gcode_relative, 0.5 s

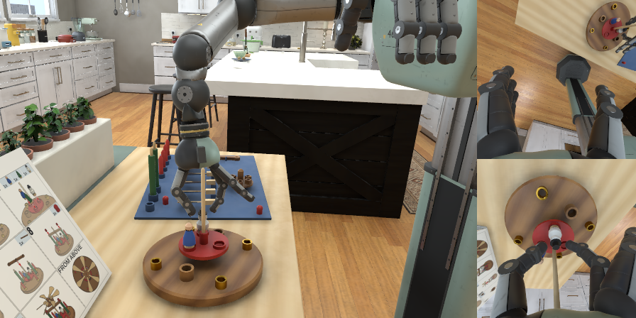R 550 -34 126, -7 21 -97, -100 -3 6, 29, tips 0 -24 144, 23 101 130, 0 22 147, -23 100 132. L 418 301 478, 0 0 -100, 0 -100 0, 126, tips 0 76 145, 23 -74 147, 0 -74 147, -23 -74 147. Base. Camera 683 680 493, -26 -90 -34, -96 27 3

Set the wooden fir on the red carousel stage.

T1 G91 G1 X-5.0 Y-94.4 Z16.9 A-0.2 B-0.3 C-14.6 S27.3
T1 M100 (ring) 0.0 0.3 -0.1
T2 G91 G1 X0.0 Y-0.6 Z0.1
